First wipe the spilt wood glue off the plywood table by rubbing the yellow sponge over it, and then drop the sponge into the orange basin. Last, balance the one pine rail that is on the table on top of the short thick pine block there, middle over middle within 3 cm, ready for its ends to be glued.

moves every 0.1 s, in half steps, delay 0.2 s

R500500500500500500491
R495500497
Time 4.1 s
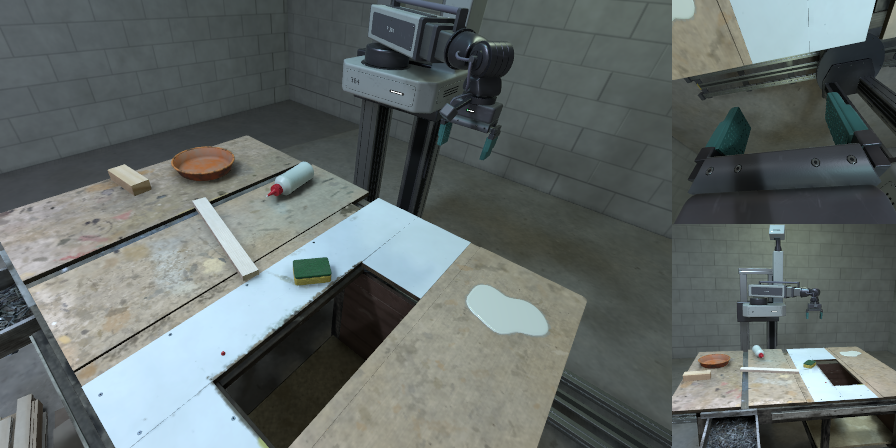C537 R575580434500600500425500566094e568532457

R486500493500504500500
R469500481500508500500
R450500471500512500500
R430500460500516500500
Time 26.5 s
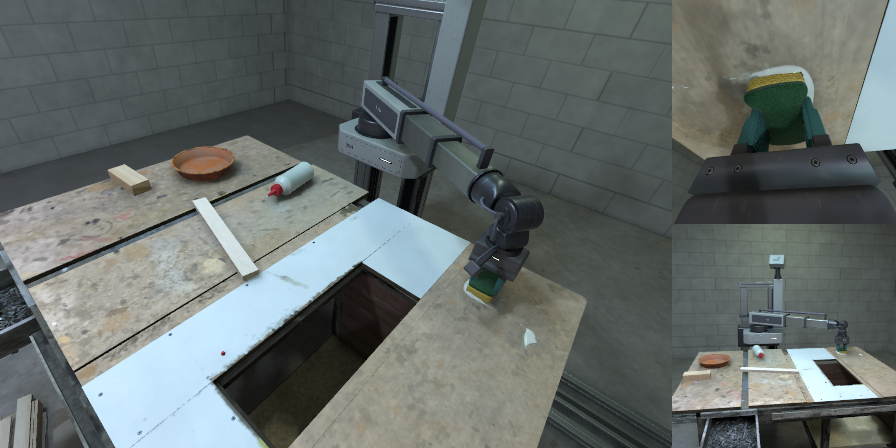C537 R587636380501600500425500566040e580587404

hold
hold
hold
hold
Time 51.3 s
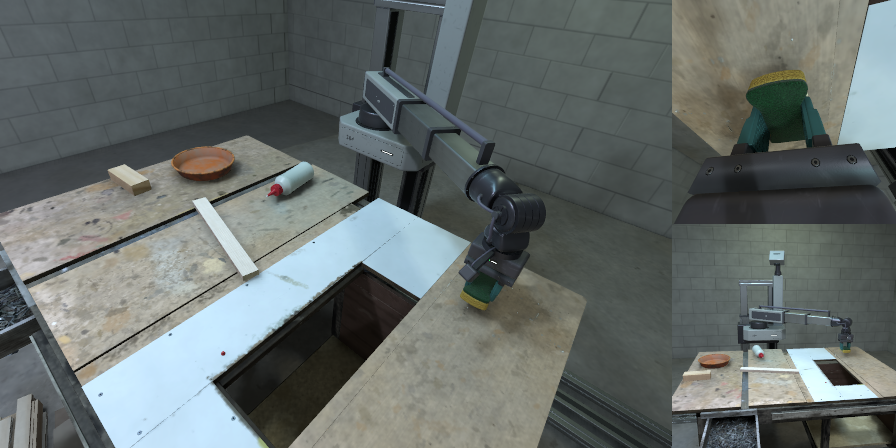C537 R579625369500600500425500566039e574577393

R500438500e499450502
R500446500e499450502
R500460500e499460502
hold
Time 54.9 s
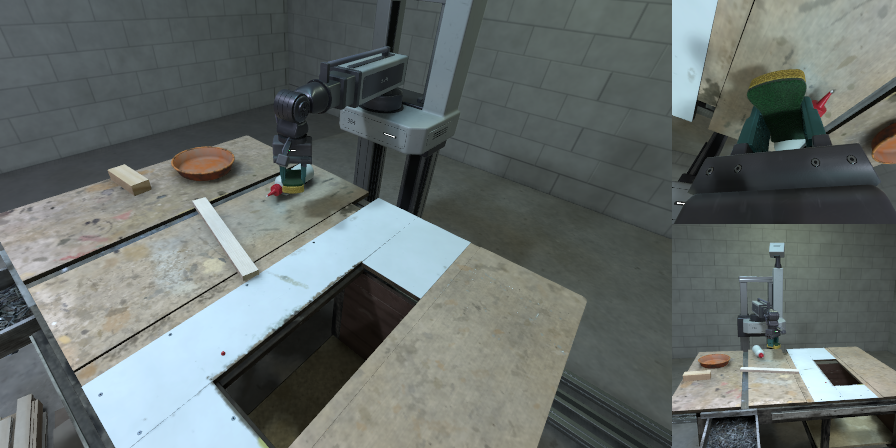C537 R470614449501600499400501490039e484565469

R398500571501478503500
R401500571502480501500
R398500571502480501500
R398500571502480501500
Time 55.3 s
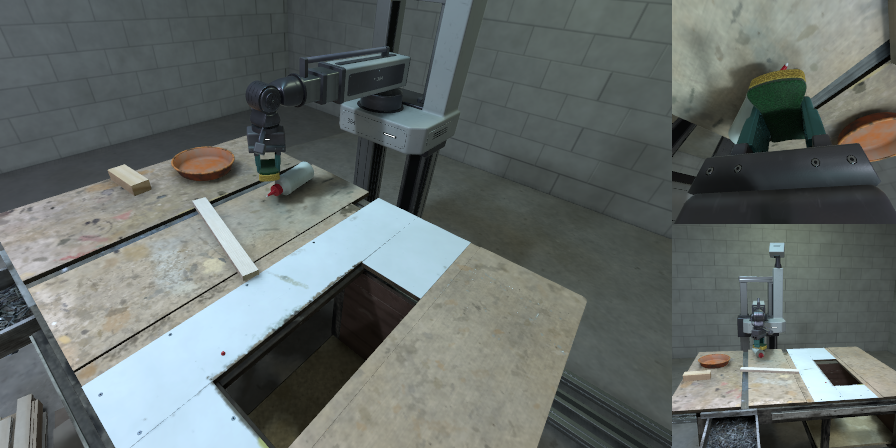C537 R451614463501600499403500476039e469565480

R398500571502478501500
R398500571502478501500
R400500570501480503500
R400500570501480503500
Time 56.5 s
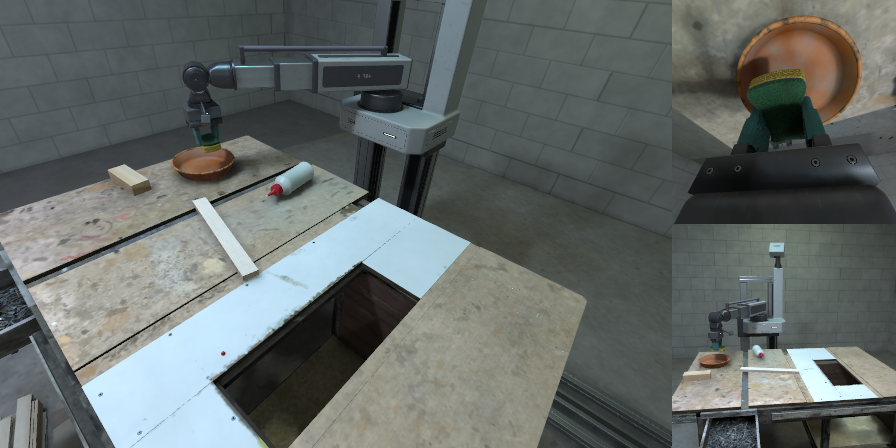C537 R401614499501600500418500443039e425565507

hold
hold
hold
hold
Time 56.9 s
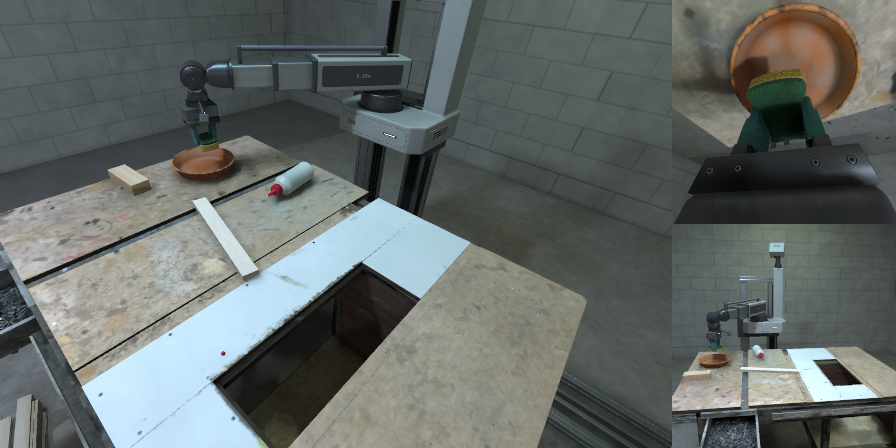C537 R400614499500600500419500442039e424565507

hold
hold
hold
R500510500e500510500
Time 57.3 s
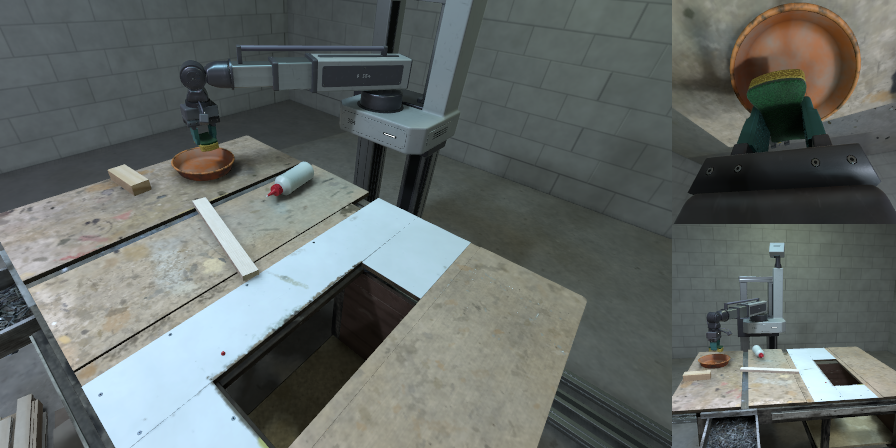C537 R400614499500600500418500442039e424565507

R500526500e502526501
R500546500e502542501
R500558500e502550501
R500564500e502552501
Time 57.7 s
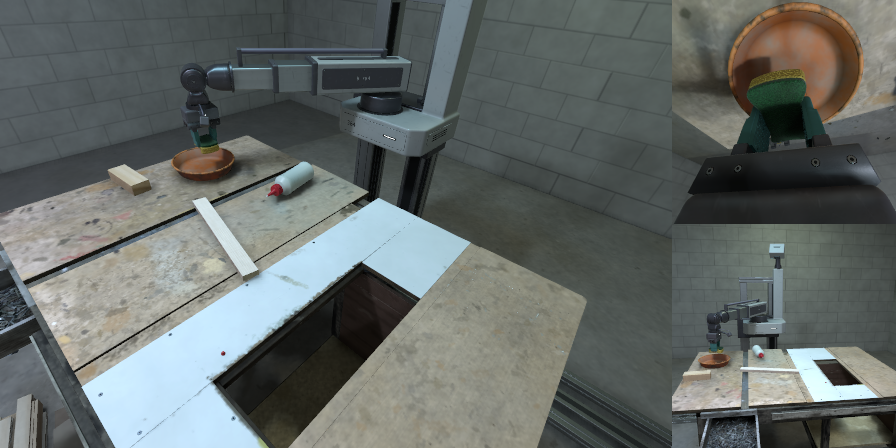C537 R400618499500600500418500442039e424569507

R500562500e500550500
R500556500e500550500
R500542500e500542500
R500522500
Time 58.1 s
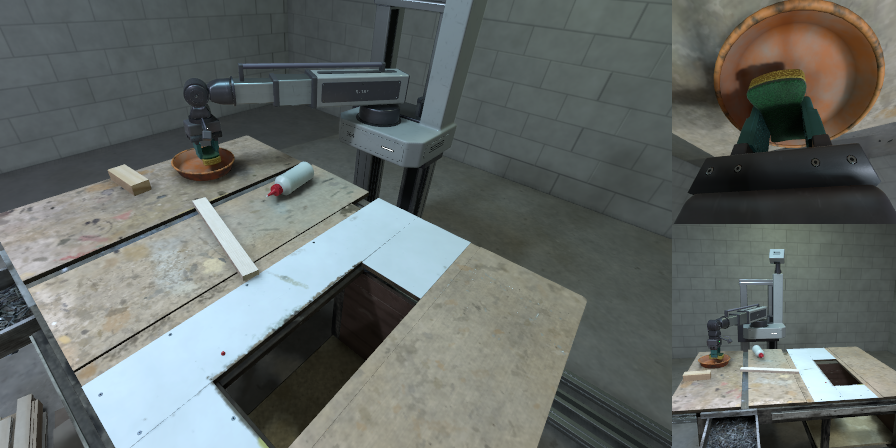C537 R400629499500600500418500442039e424579507

hold
hold
hold
hold
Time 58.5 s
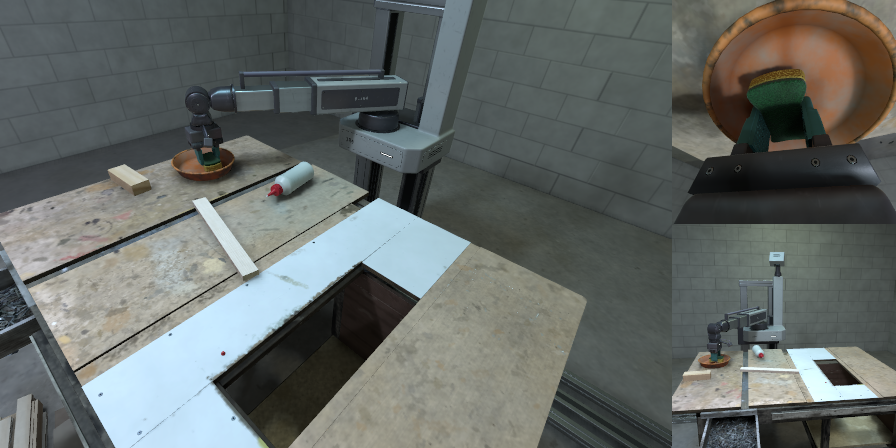C537 R400631499500600500418500442039e424582507

R500502500500500500530
hold
hold
hold
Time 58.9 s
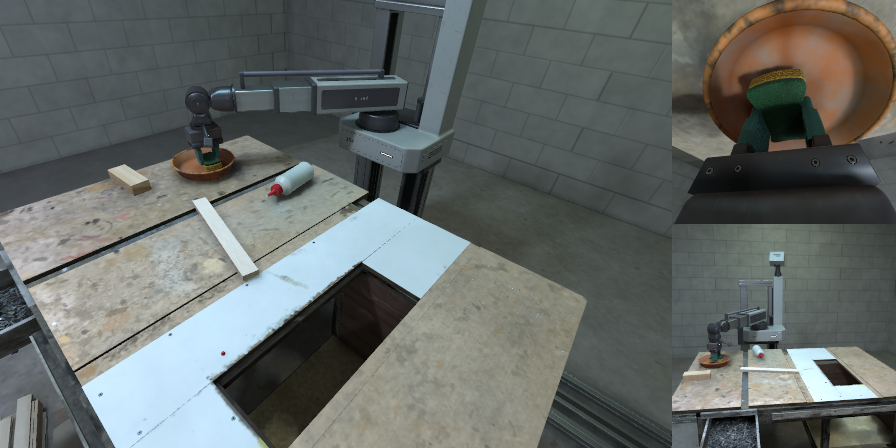C537 R400631499500600500418500442041e424582507

hold
hold
hold
hold
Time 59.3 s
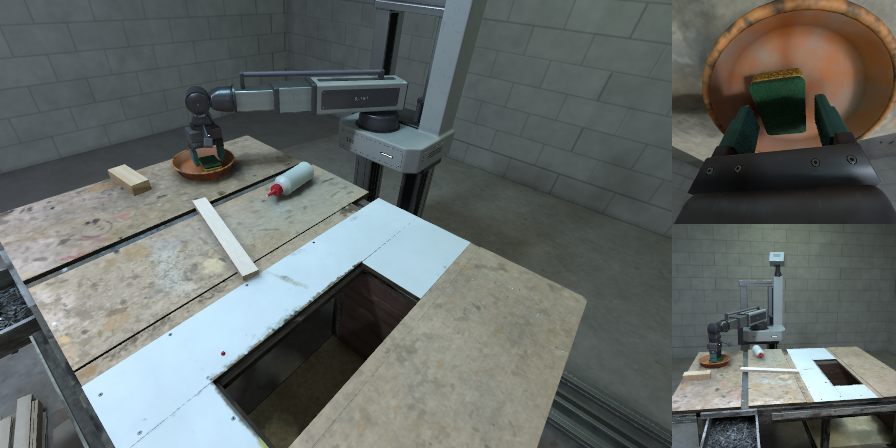C537 R400631499500600500418500442069e424582507

R500496500
R500482500e502482501
R500466500e502466501
R500456500e500456500
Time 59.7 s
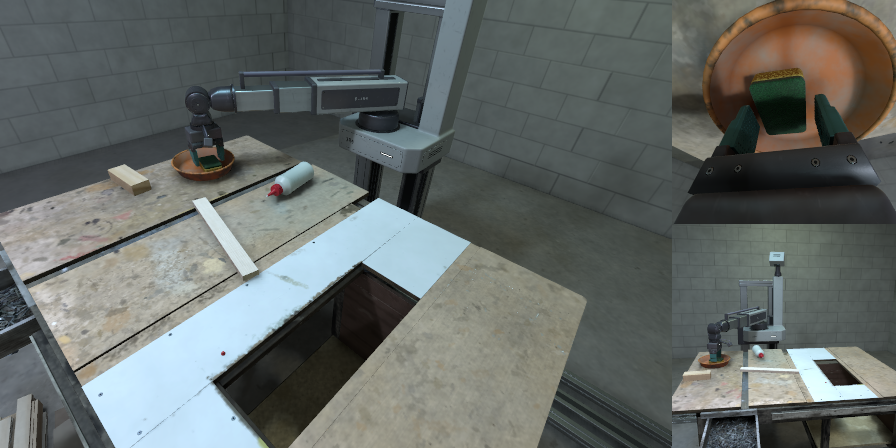C537 R400629499500600500418500442069e424581507

R500458500e500458500
R500472500e502472501
hold
hold
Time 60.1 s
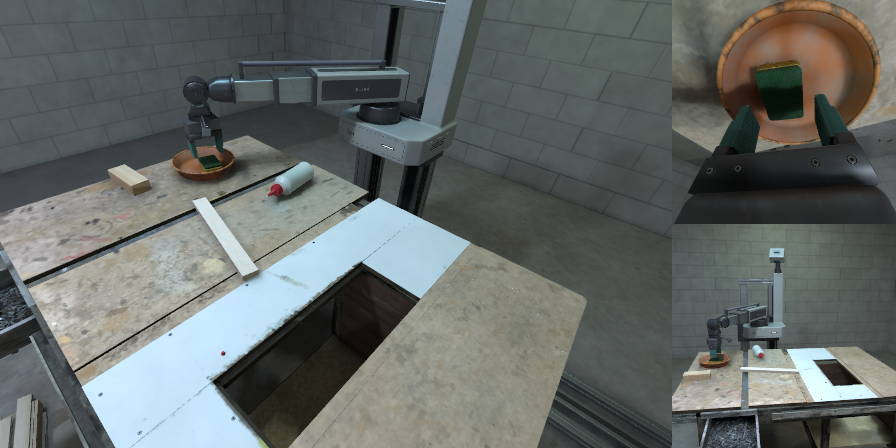C537 R400622499500600500418500442069e424574507

hold
hold
R501500498500500500497
R504500491
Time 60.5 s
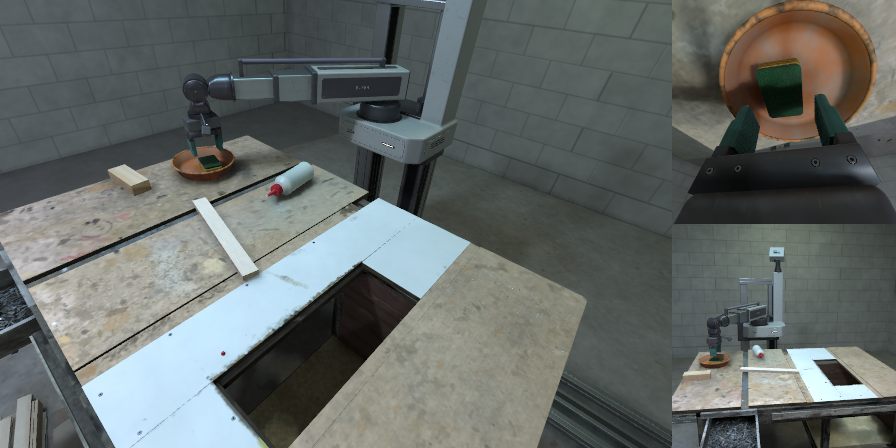C537 R400622499500600500418500442069e424573507

R509500477
R517500454
R524500432
R533500412
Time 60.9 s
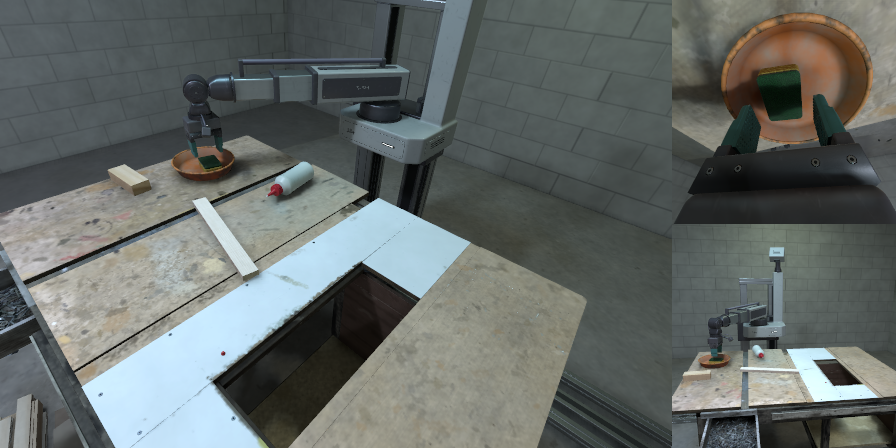C537 R402622495500600500418500442066e425573503

R539500396
R542500388
R542500388
R542500388
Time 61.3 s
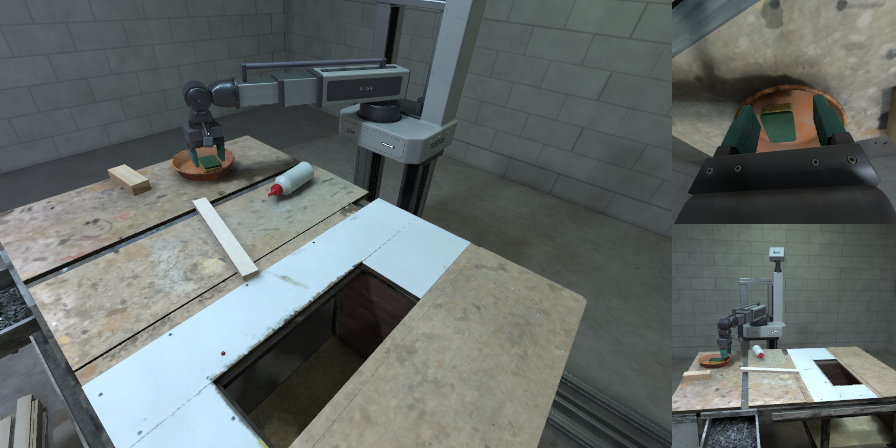C537 R409622476500600501418500442066e431573488

R542500388
R542500388
R543500387
R543500387
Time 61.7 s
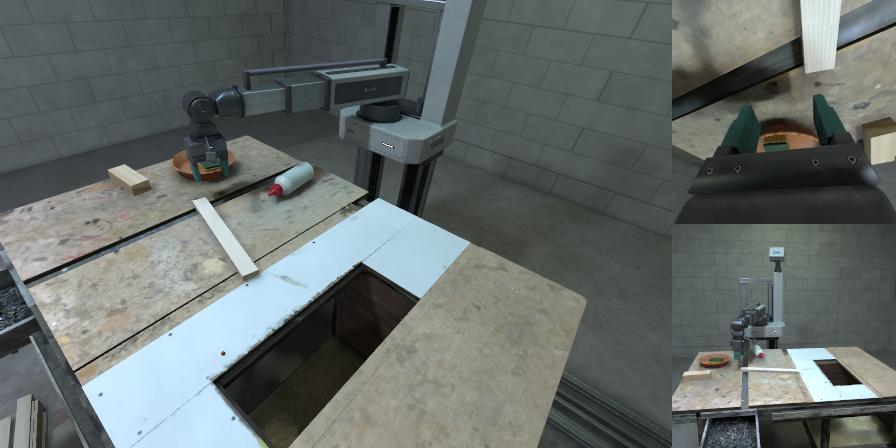C537 R417622455500600501418500442066e437573470

R542500388
R542500388
R541500390
R539500400
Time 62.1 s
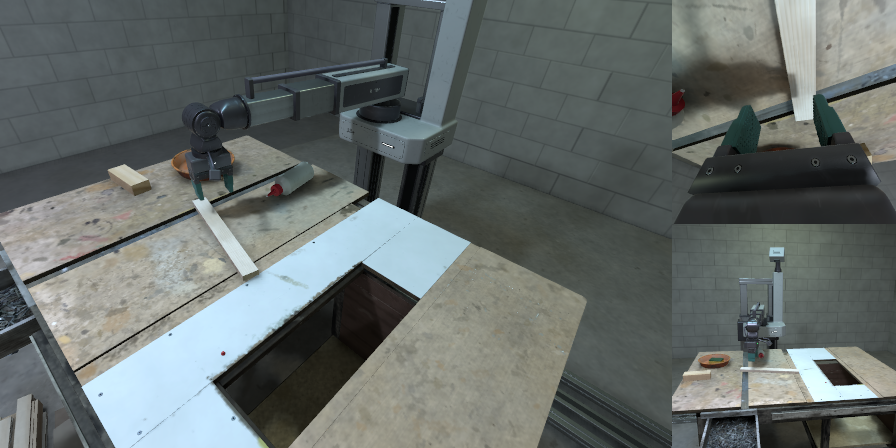C537 R425622434500600501418500442066e443573451

R532500413
R523500438
R514500461
R507500483
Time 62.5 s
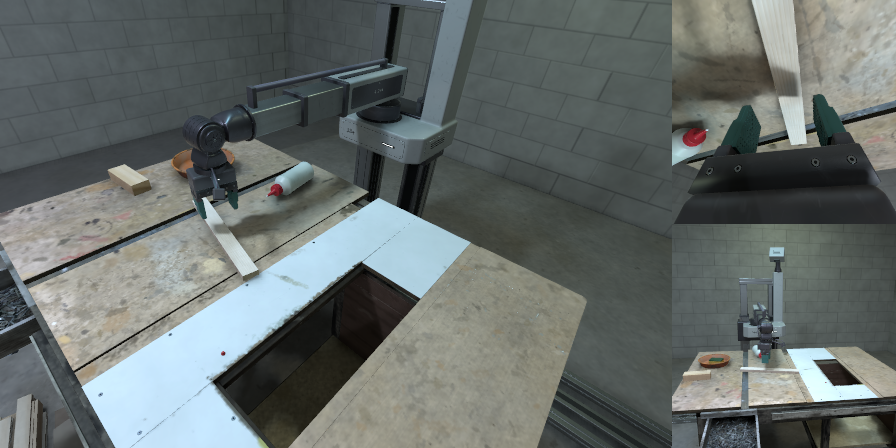C537 R432622417500600501418500442066e448573436

hold
hold
R500500500
hold
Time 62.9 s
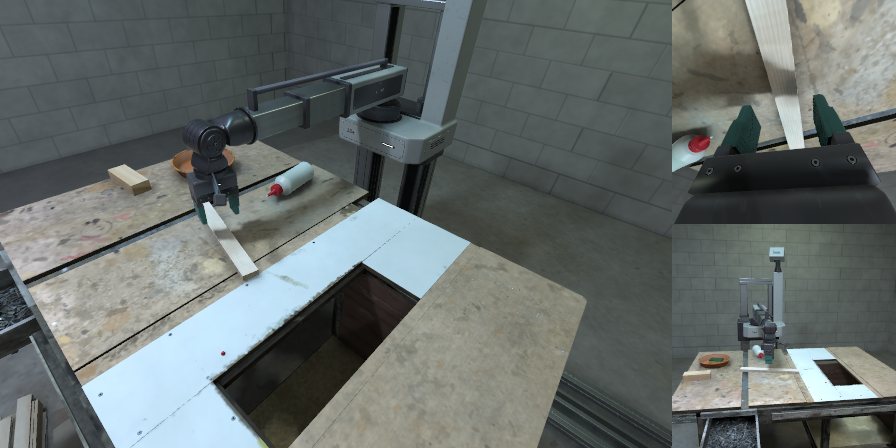C537 R433622415500600500418500442066e448573434

R500506500
R500518500e501518503
R500536500e501534503
R500552500e502546501
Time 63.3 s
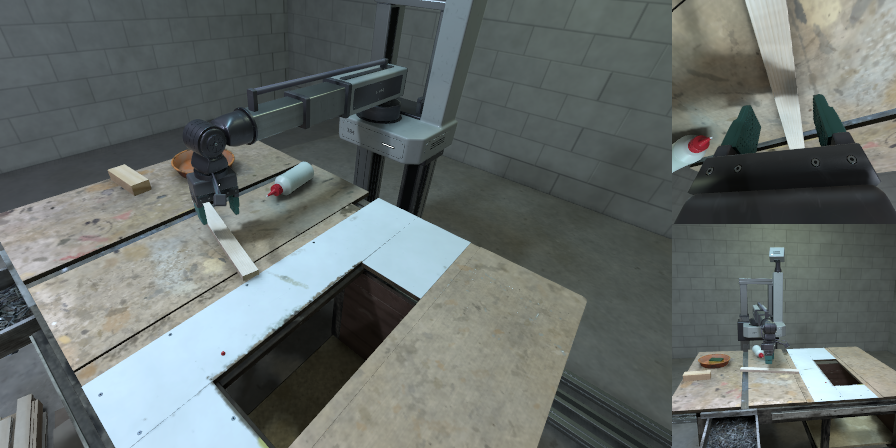C537 R433623415500600500418500442066e448575434

R500560500e502552501
R500558500e502552501
R500548500e502548501
R500532500e502532501
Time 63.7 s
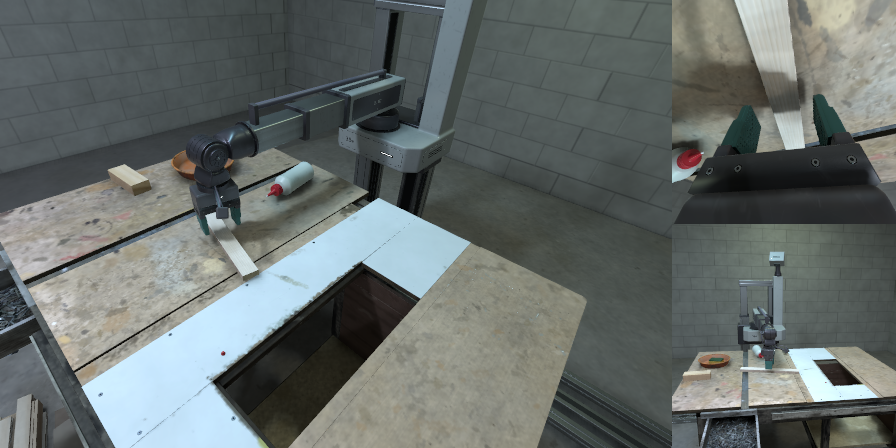C537 R433634415500600500418500442066e448584434

hold
hold
hold
hold
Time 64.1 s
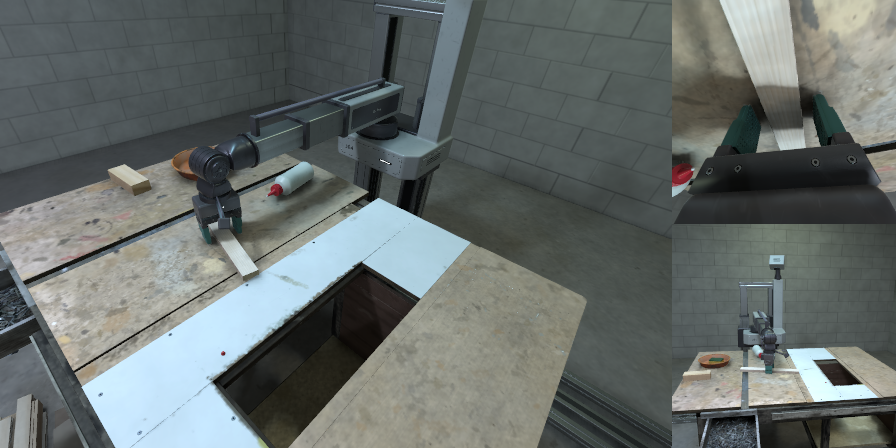C537 R433637415500600500418500442066e448588434

R500500500500500500466
hold
hold
hold
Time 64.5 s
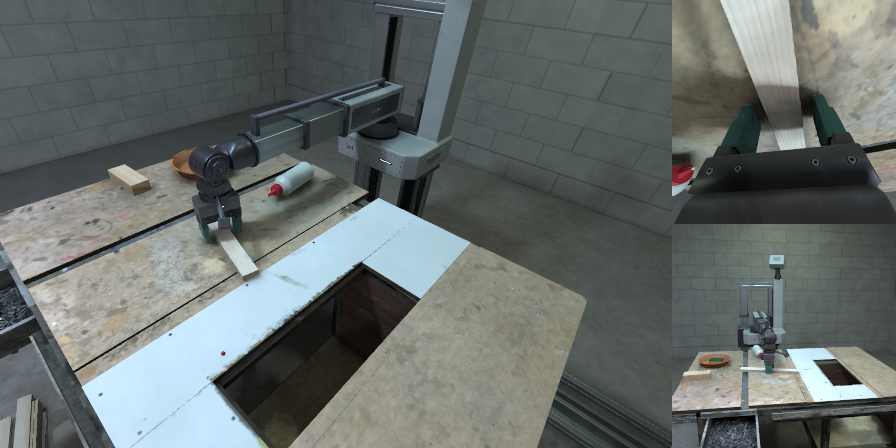C537 R433637415500600500418500442066e448588434

hold
hold
hold
hold
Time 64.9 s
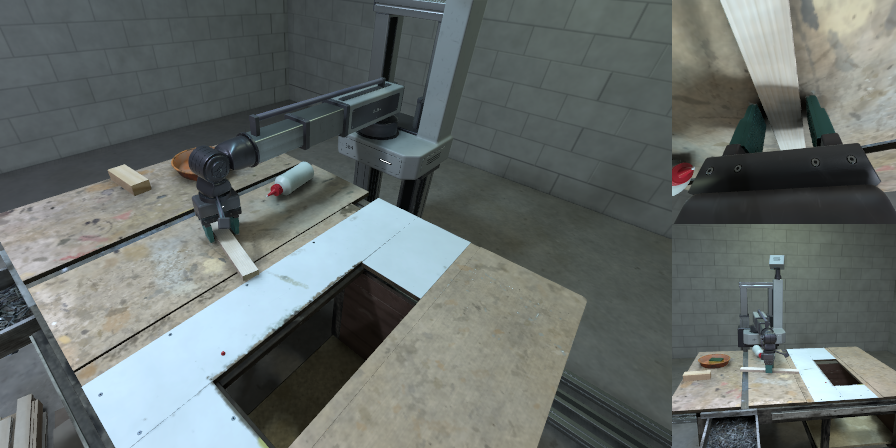C537 R433637415500600500418500442043e448588434

hold
hold
R500500500500500500495
hold
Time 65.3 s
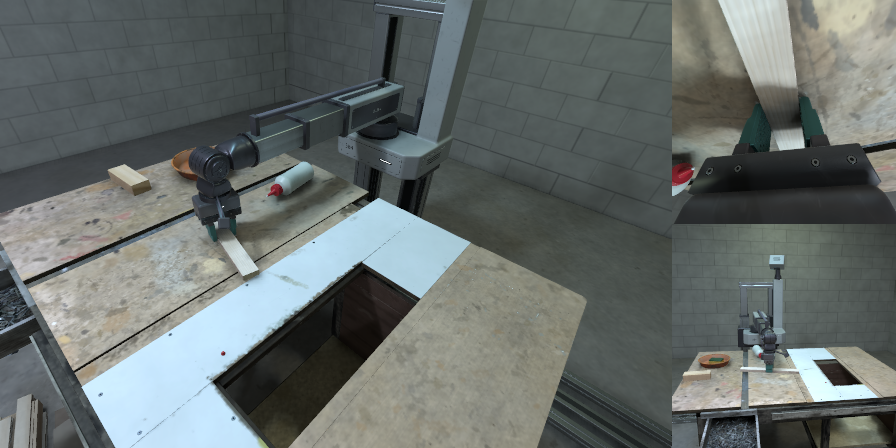C537 R433637415500600500418500442037e448588434

hold
hold
hold
hold
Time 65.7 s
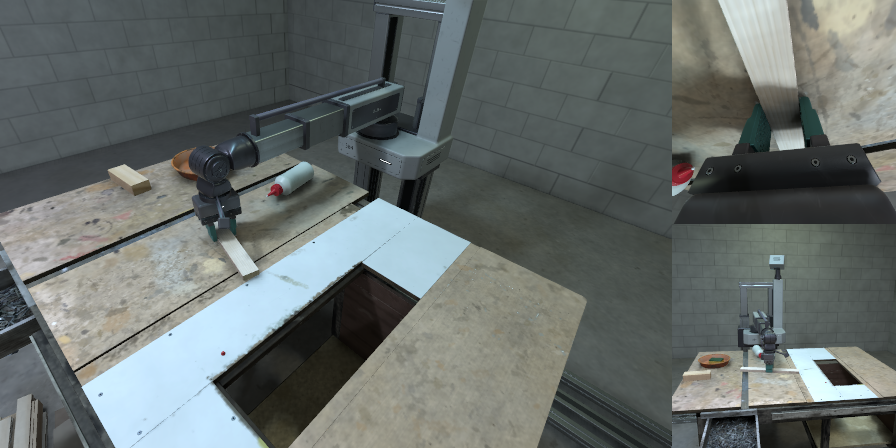C537 R433637415500600500418500442037e448588434

hold
R500498500
R500488500e500488500
R500472500e500472500
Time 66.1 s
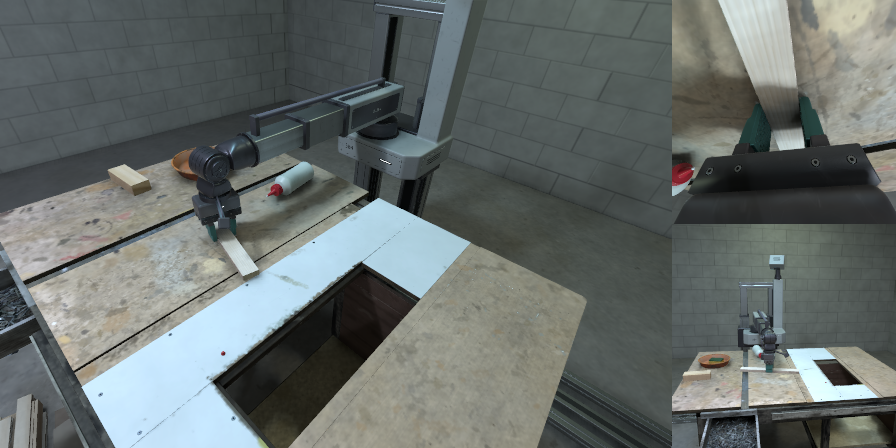C537 R433637415500600500418500442037e448588434

R500454500e500458500
R500444500e500450500
R500444500e499448502
R500454500e501454503
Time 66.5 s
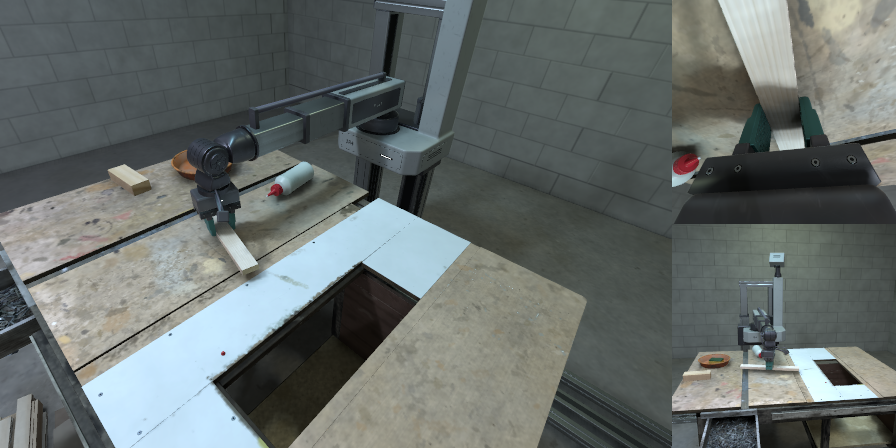C537 R433630415500600500418500442037e448581434

R500472500e501472503
hold
hold
R491500506
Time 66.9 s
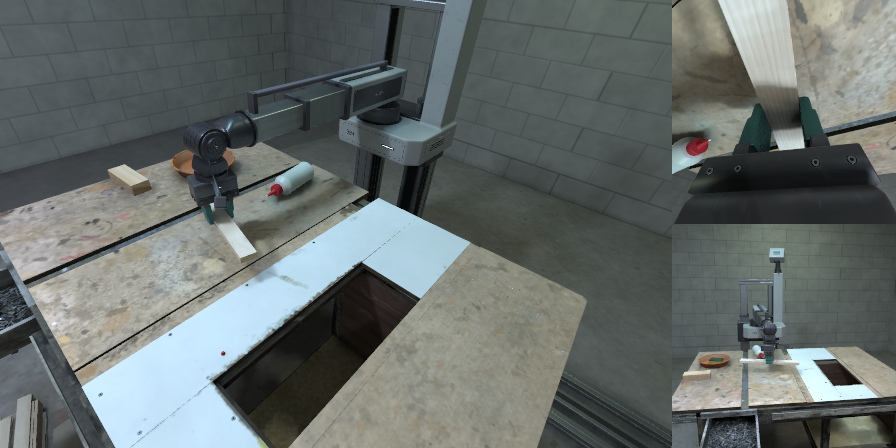C537 R433624415500600500418500442037e448575434

R481500514500498500500
R462500527500496500500
R444500539500494500500
R424500552500492500500
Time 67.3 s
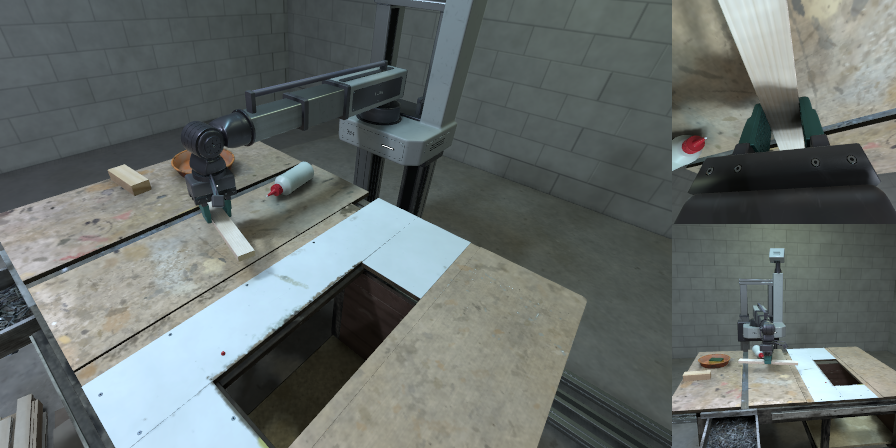C537 R428624418500600500420500441037e445575436

R412500559500490500500
R406500564500490500500
R402500566499490502500
R403500567499490502500
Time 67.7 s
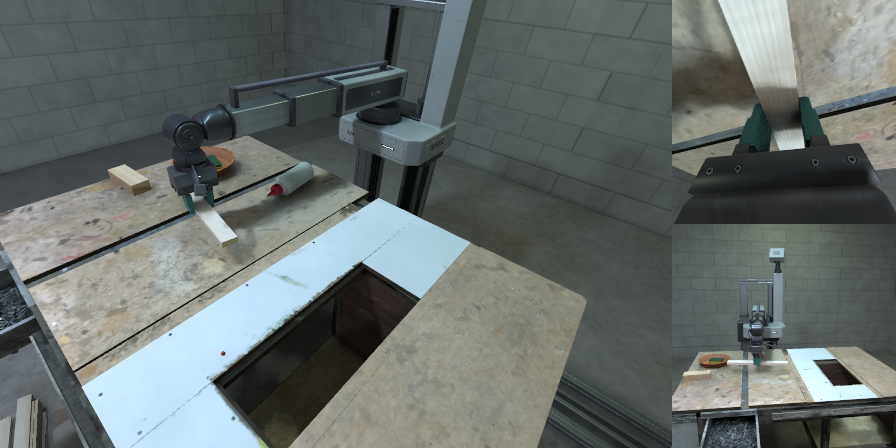C537 R413624428501600500423501436037e431575445

R402500566502490501500
R405500566502492501500
R403500565502492501500
R403500567500490500500
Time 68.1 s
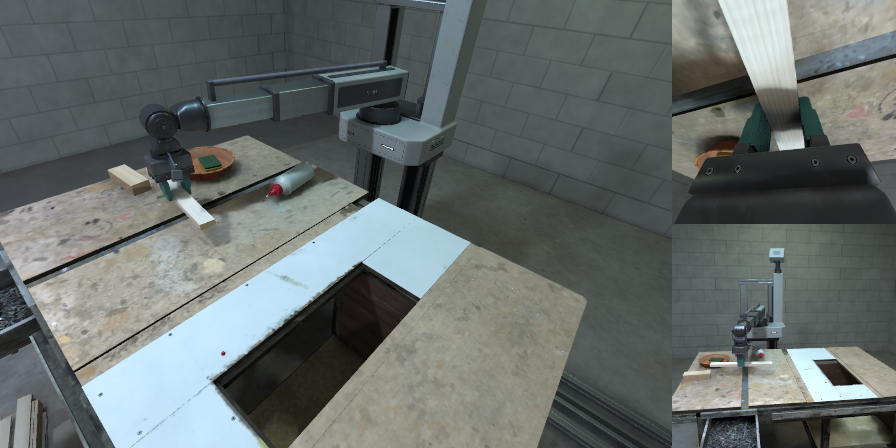C537 R395624440500600500427500431037e415575455

R403500565500490500500
R405500566500490500500
R405500566501490503500
R405500566501490503500
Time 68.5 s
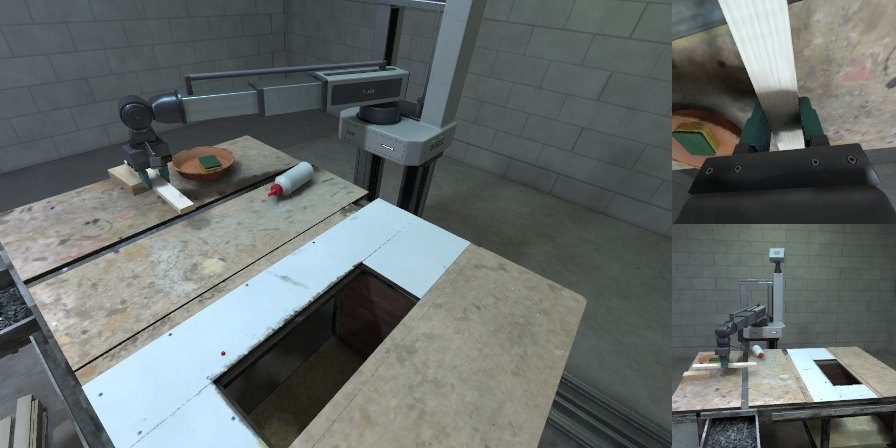C537 R377624453501600500432500427037e398575465

R406500564500490500500
R415500558500492500500
R427500550500494500500
R449500536502496501500
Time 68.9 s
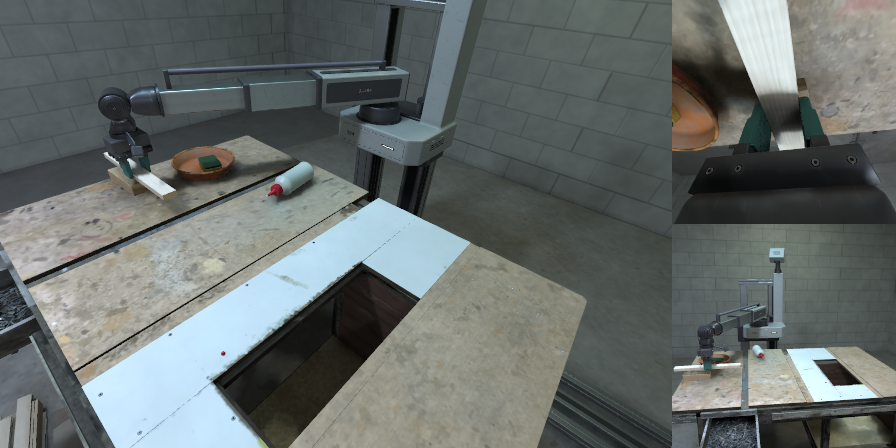C537 R359624465501600500437500422037e381575475

R468500522
R486500510
R495500504
hold
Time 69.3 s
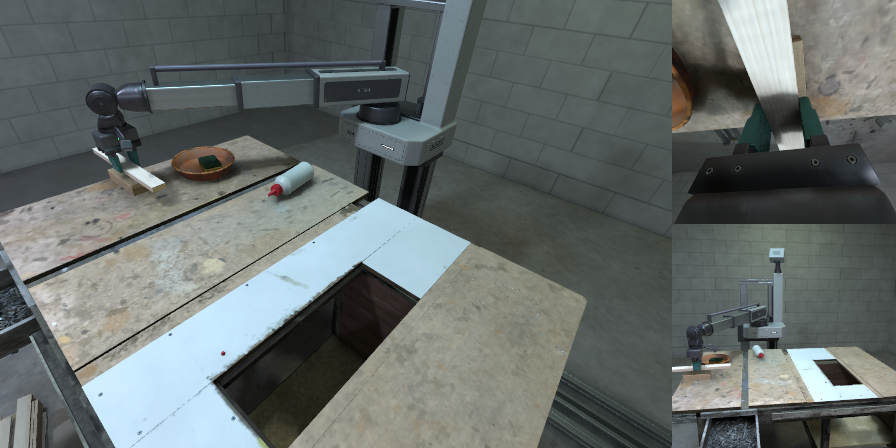C537 R351624470500600500439500421037e374575479

hold
R500504500
R500512500500498500500e500514500
R500522500e500522500
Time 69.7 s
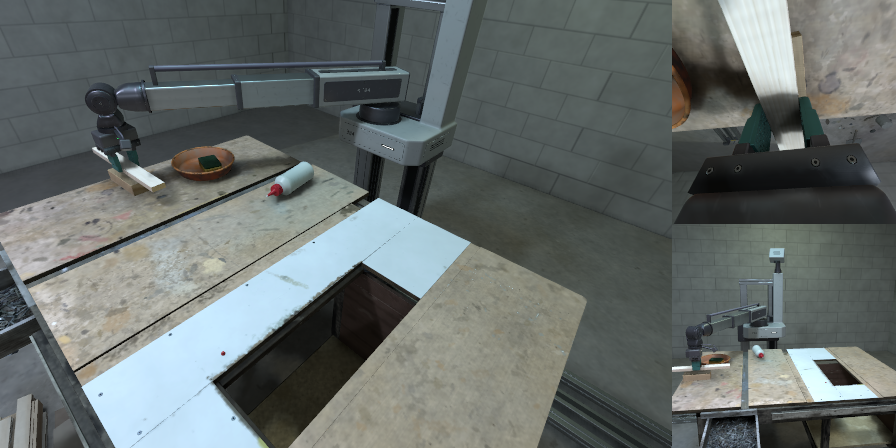C537 R351624470500600500438500421037e374575479

R500520500e500522500
Re500512500
hold
hold
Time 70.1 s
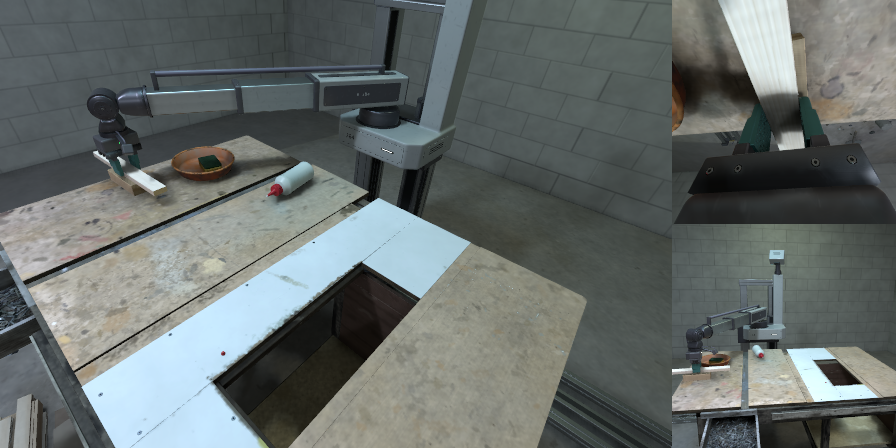C537 R351627470500600500439500421037e374579479

R500500500
R500502500
R500504500
R500508500
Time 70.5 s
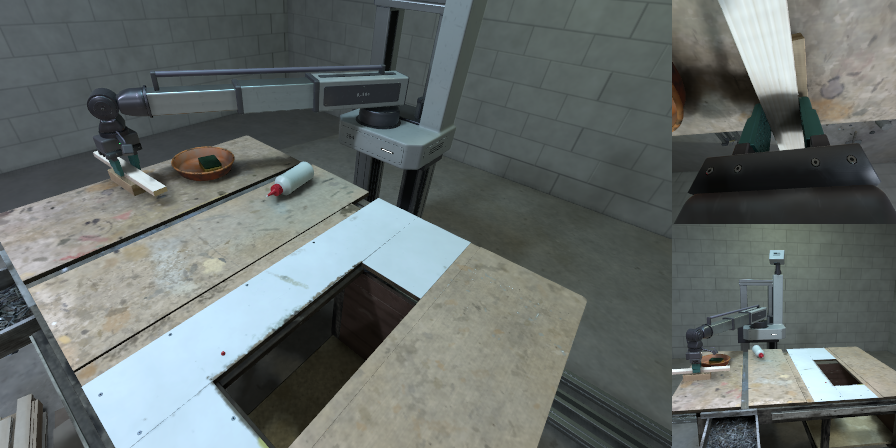C537 R351627470500600500439500421037e374579479

R500508500
R500510500
R500500500e500500500
hold
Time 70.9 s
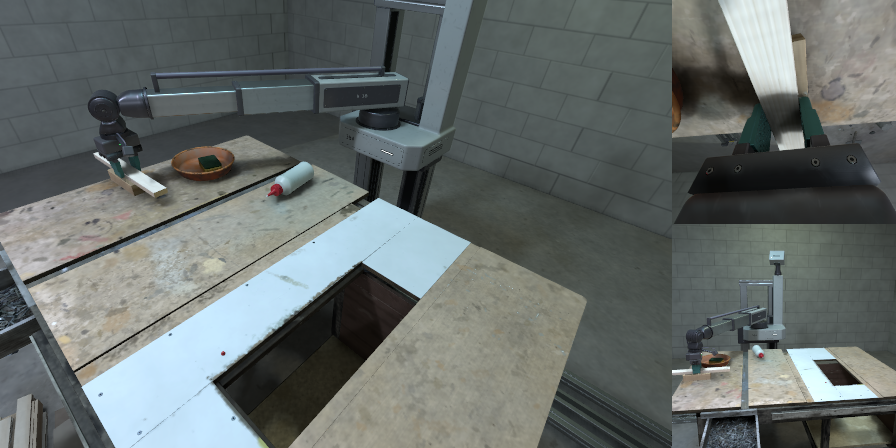C537 R351628470500600500439500421037e374580479

hold
hold
hold
hold
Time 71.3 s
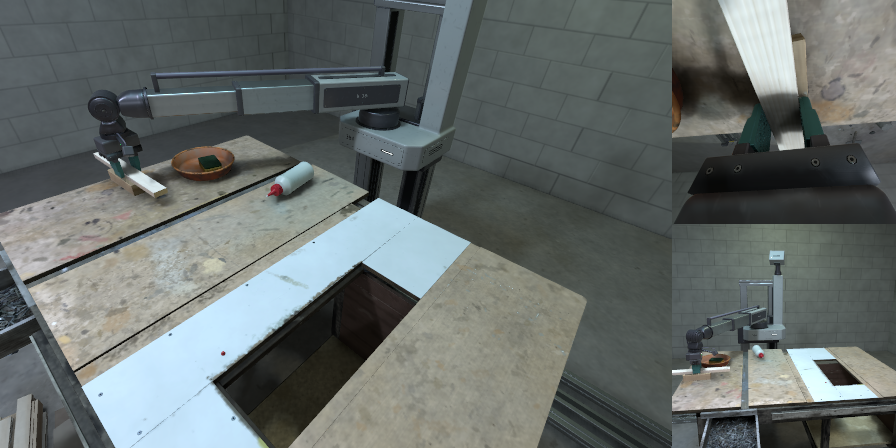C537 R351628470500600500439500421037e374580479

hold
hold
hold
hold
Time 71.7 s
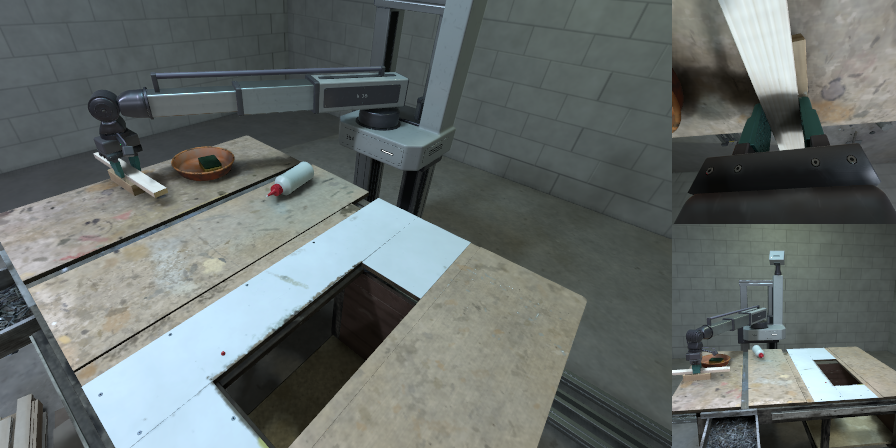C537 R351628470500600500439500421037e374580479

R500500500500500500526
hold
hold
hold
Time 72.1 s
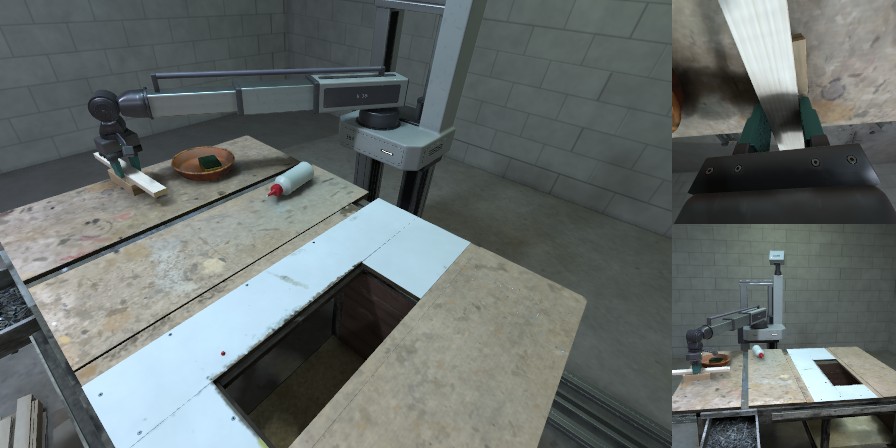C537 R351628470500600500439500421043e374580479

hold
hold
hold
hold
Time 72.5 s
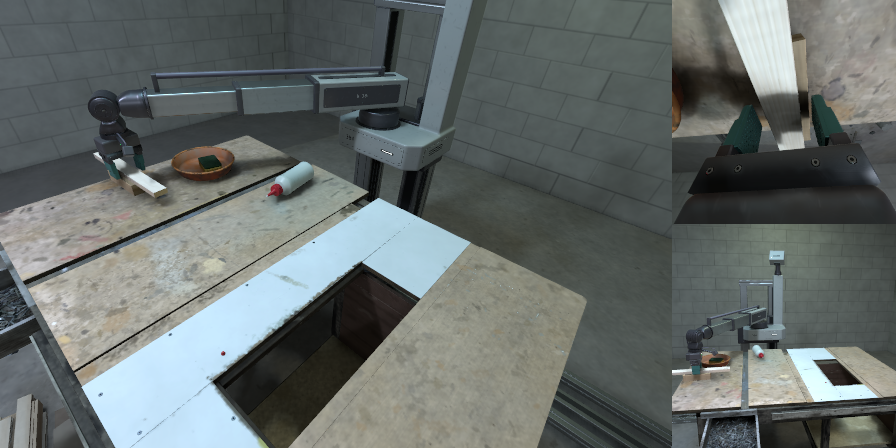C537 R351628470500600500439500421063e374580479

hold
hold
R500498500
R500488500e500488500
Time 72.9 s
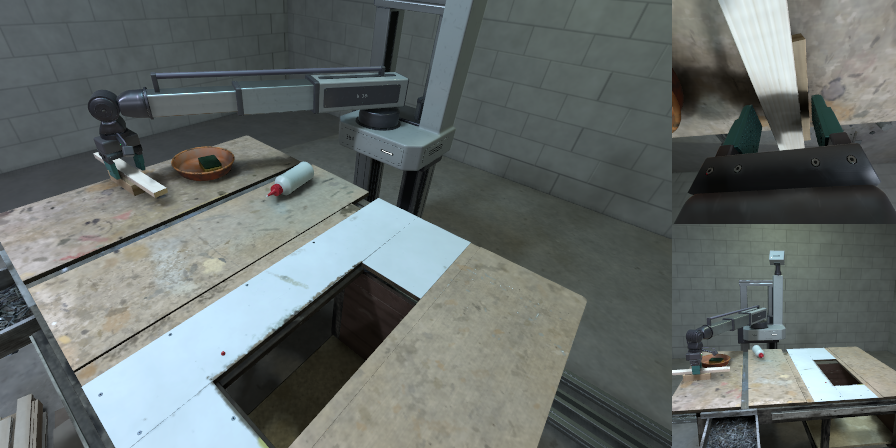C537 R351628470500600500439500421063e374580479

R500472500e500472500
R500454500e500458500
R500442500e500450500
R500434500e500448500
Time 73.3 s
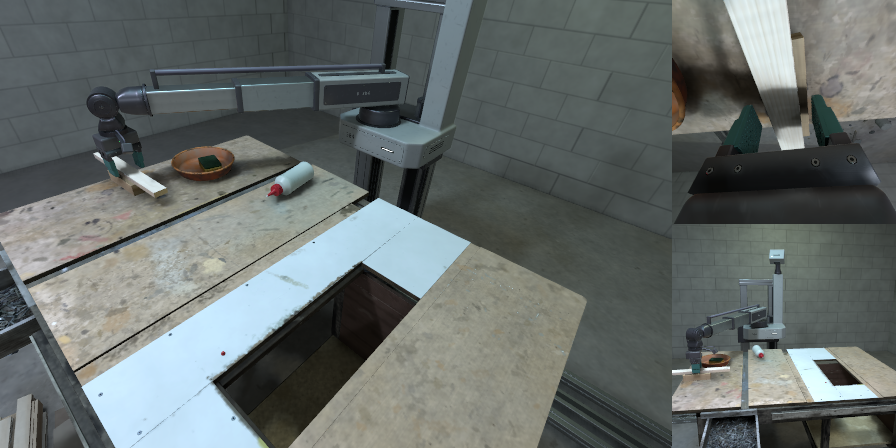C537 R351623470500600500439500421063e374575479

R500434500e500448500
R500438500e500450500
R500438500e500450500
R500438500e500450500
